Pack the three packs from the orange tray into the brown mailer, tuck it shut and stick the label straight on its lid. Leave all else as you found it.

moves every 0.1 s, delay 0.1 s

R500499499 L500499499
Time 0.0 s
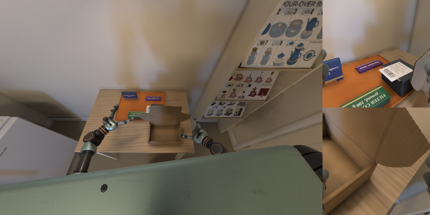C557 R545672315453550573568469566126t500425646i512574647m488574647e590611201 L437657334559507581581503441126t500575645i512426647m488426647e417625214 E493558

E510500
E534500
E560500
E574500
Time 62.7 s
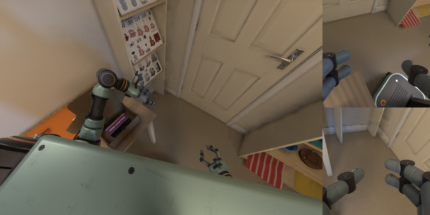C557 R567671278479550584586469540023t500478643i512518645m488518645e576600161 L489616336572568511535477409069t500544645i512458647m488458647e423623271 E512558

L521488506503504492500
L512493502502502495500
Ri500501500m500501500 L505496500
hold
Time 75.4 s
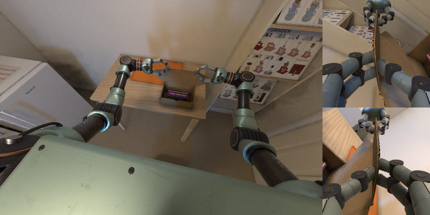C558 R553607372409510540508409540000t500492645i512507647m488504646e583606272 L507607381599510503492591460000t500508644i512493646m488496645e440607300 E512558

R500509495525499490500 L498509496527501500500
R500510496524499490500 L499509496527500500500
R500510497524500490500 L499509497526500499500
R501510498524501490500 L499509498526500499500
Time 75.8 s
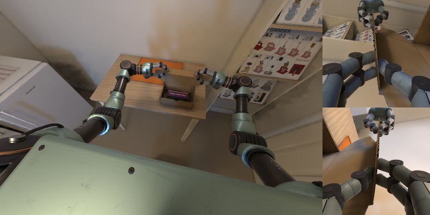C558 R552611371410507542494400504000t500492645i512507647m488504646e582609269 L507611380600508505492600498000t500508644i512493646m488496645e440609298 E512558

R501510498524501490500m500479488 L499510499527499500500
R501510499524501490500 L499510500527498500500
R501510500524502490500 L499509501526498499500
R501509501523503491500 L500508502524498499500m500519490
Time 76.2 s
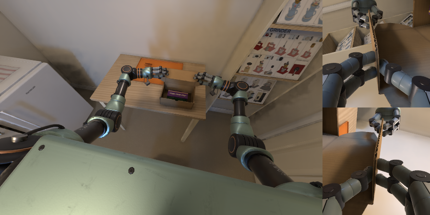C558 R552615371411504545480407469000t500491645i512506646m488504646e581610268 L507615380600504508493593536000t500508645i512493646m488496645e440611296 E512558

R501508502521503492500 L500508502523497499500
R502507502519502493500 L500506502521497499500
R502506502516502494500 L500505502517498499500
R501504502511502495500 L500503502512498499500
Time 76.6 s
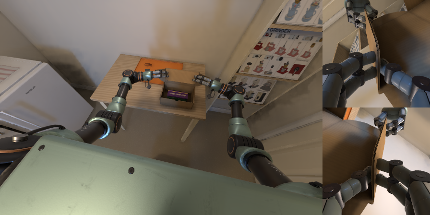C558 R553619372412498548470423443000t500491645i512506646m488504646e581610268 L507619381599499511493577564000t500509645i512494646m488496645e441611296 E512558

R501502501507502497500 L499501501507498500500
R501501500504501498500 L499500500504499500500
R501501499503501499500 L499500500504499500500
R501501500502501499500 L499500500503499500500
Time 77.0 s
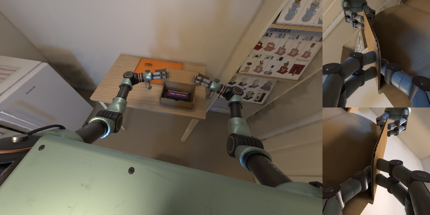C558 R553620373413497549467431436000t500491645i512506646m488504646e580610269 L507620382599497513493570571000t500509645i512494645m488496645e441611296 E512558

R501501500502501499500 L499500500503499500500
R501500499502501499500 Lt500470480i500524487
R501500499
hold
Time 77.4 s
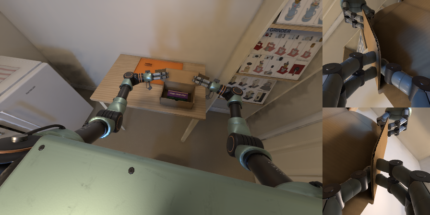C558 R553620373413496549466433434000t500491645i512506646m488504646e580610269 L507620382599496513493567574000t500509645i512494645m488496645e441611296 E512558

hold
R501498498496501501500t500517492i500486494m500489495 L499497498497500501500t500484491i500513494m500510495
R501497498492500502500t500501500i500499500m500499500 L499496498492500501500t500501500i500501500m500501500
R500495496487499504500t500499500i500501500m500501500 L498494496486501501500t500501500i500499500m500498500
R500493495483498506500t500498500i500503500m500503500 L498492496482502501500t500502500i500497500m500497500
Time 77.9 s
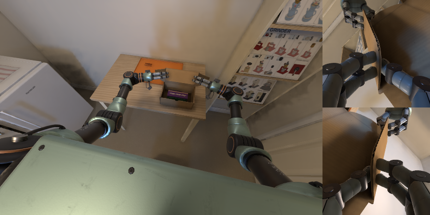C558 R553619373413498549467428439000t500490646i512507647m488505647e581610268 L507619382599498513493573568000t500511646i512494646m488495645e440611296 E512558

R499491495478498508500t500497499i500503499m500503499 L499491495477502502500t500502499i500496500m500496500
R499489496475498509500t500492499i500508499m500510499 L499489496474502502500t500507499i500491500m500490500
R499489496475498509500t500486500i500516500m500517500 L499489496473502501500t500513500i500483500m500484501
R500488497475498510500t500489500i500517499 L499488497473502501500i500483500
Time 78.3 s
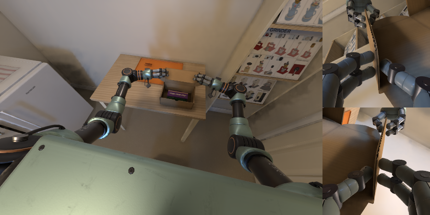C558 R553616371412504547479408467012t500484645i512514646m488511646e582610268 L506616380599504509493592539011t500516645i512487646m488489645e440611296 E512558

R501488497475499510500i500515499 L498489498474501501500i500491500
R504487497474499510500i500506500 L495487500473501501500i500498500
R509487496475499510500i500499501m500501500 L490487500473500501500m500498500
R514487496475500510500i500495501 L485487501473500501500
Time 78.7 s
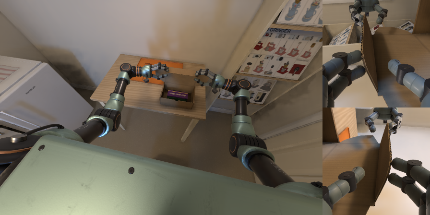C558 R554611370410508543493400503034t500475646i512529646m488524646e584608269 L505611380600508505492600500032t500525645i512474646m488477646e438609298 E512558

R519487494475501510500 L480487502473499501500
R523488494475502508500 L477488504473498502500
R523493500475505504500 L479493508475495506500
R520499507475508499500 L484499514477492511500
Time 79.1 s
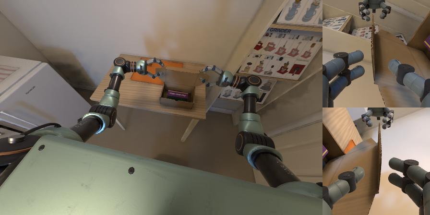C558 R563607369410513541506409540032t500475646i512524647m488524646e590605270 L496607382599513503490591461032t500525645i512475646m488476646e433605301 E512558

R518503510475510496500 L487503517479490514500
R518504510476511495500 L488505516480489514500
R517504509476512495500 L488504515480488514500
R516504508477513495500 L489504514481487514500
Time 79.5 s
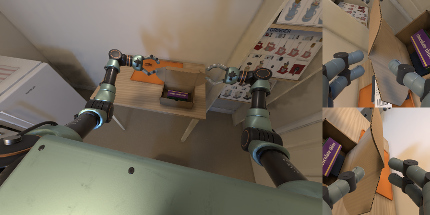C558 R571609373418534546510429570032t500475645i512524647m488524646e592600273 L490609389593534510482571432032t500525645i512475646m488476646e432601305 E512558

R516504507477514495500 L488504512481486514500
R515505506477514495500 L488504511482485513500
R514504504479514495500 L488504510483485513500
R513504503481514495500 L489504509484486512500
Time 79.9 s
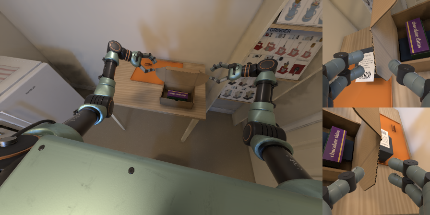C558 R578612377430555546521455587032t500475645i512524647m488524646e592596277 L485612395582555516487545412032t500525645i512475646m488476646e433597308 E512558

R511503502484512496500 L491503506487488510500
R508502501488510497500 L493502504491491507500
R505501499493506498500 L496501501494494504500
R503499499496503498500 L497500500497496503500
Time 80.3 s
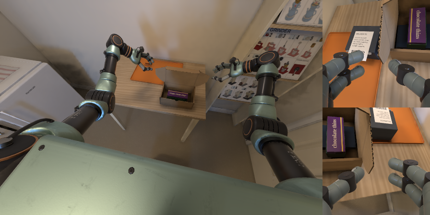C558 R583614378441568543534473590032t500475645i512524647m488524646e591593280 L481614398571568517497528404032t500525645i512475646m488476646e435594311 E512558

hold
L500498499500500500500
hold
hold
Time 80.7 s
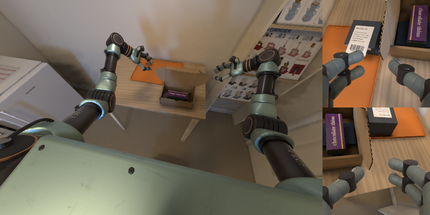C558 R584614378443570543535474590032t500475645i512524647m488524646e591592280 L480614399570570518499526403032t500525645i512475646m488476646e436593311 E512558

hold
hold
L500499499
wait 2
R492508501500501500500 L508507499
R484517503499501501500 L517516499499501501500
R481521504 L520521498
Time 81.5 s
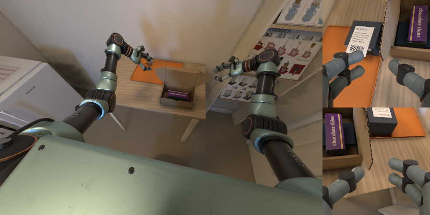C558 R581617379443570543536474590032t500475645i512524647m488524646e589594280 L483616399570570517498526403032t500525645i512475646m488476646e439594311 E512558

R483519504 L518519497
R486515502 L514516496
R490508500 L509509497
R495503499 L504504497
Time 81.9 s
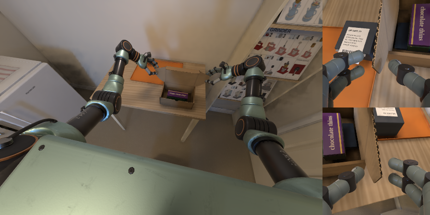C558 R575624380442570542536475590032t500475645i512524647m488524646e584596280 L490624398569570516497525403032t500525645i512475646m488476646e442595310 E512558

hold
hold
hold
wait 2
R500498500
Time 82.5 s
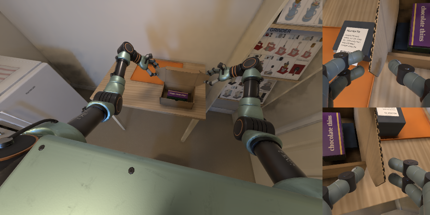C558 R574625381442570542536475590032t500475645i512524647m488524646e584596280 L491625398569570516497525403032t500525645i512475646m488476646e443596310 E512558

hold
R500499499
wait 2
Rt500504500i500496500m500496500 Lt500496500i500503500m500503500
Rt500505500i500495500m500495500 Lm500504500
Rt500505500i500495500 Lt500496500i500504500
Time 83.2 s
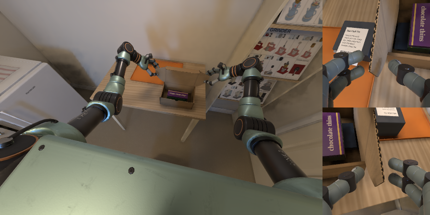C558 R574625381442570542536475590029t500477645i512523647m488523646e584596281 L491625398569570516497525403029t500523645i512477646m488478646e443596310 E512558

Rt500505500i500495500m500495500 Lt500496500i500504500m500504500
Rt500505500i500495500m500495500 Lt500496500m500504500
Rt500505500i500495500m500495500 Lt500496500i500503500m500504500
Rt500505500i500495500m500495500 Lt500496500i500503500m500504500
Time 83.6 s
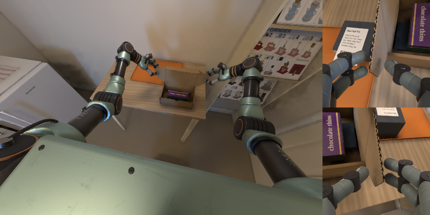C558 R574625381442570542536475590017t500483645i512517647m488517646e584596281 L491625398569570516497525403020t500518645i512481646m488482646e443596310 E512558

Rt500505500i500495500m500495500 Lt500496500i500503500m500504500
Rt500505500i500495500m500495500 Lt500496500i500503500m500504500
Rt500505500i500495500m500495500 Lt500496500i500503500m500504500
Rt500505500i500494500m500495500 Lt500496500i500503500m500504500
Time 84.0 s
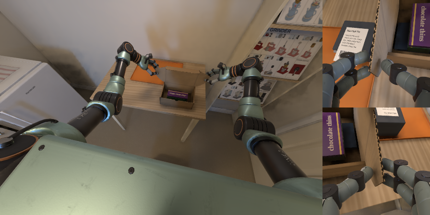C558 R574625381442570542536475590005t500489645i512511647m488511647e584596281 L491625398569570516497525403012t500514645i512484646m488487646e443596310 E512558

Rt500505500i500494500m500495500 Lt500496500i500503500m500504500
Rt500501500i500499500m500499500 Lt500496500i500503500m500504500
Rt500504498i500496498m500497499 Lt500496500i500503500m500504500
Rt500508495i500493496m500494497 Lt500496500i500503500m500504500
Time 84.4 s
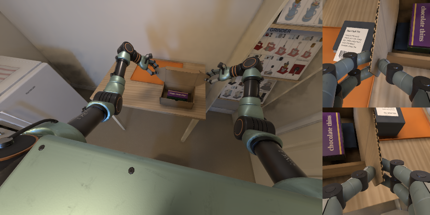C558 R574625381442570542536475590001t500491646i512509648m488509647e584596281 L491625398569570516497525403003t500509645i512488646m488491647e443596310 E512558

Rt500511494i500491495m500492496 Lt500501500i500503501m500499500
Li500503501
Ri500491496 Li500504501
Rm500492497 Li500506500
Lt500498499i500502499m500502499
Lt500493497i500504497m500505498
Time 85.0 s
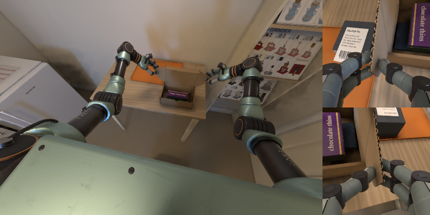C558 R574625381442570542536475590000t500492645i512508646m488508646e584596280 L491625398569570516497525403003t500510646i512492648m488490647e443596310 E512558

Lt500489495i500506496m500508497
L500499498500499500500i500508496
R499498497499503500500 L500498497499497500500
R499498495498506501500 L499498495497495500500m500507497
R497499492496509502500 L499499492495491499500
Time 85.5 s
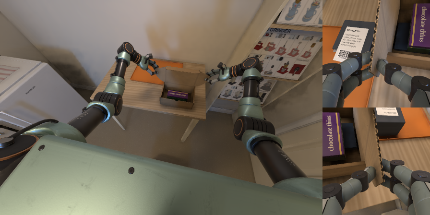C558 R574625380444570543539476589000t500492645i512508646m488508647e584598279 L491625397569571517500523403000t500508645i512492646m488492646e442597308 E512558

R496499490494512503500 L500499489494487499500
R494499488493515504500 L500499487493485499500
R493498488493516504500 L502498487492484499500
R492499489493516505500 L504499487492484498500
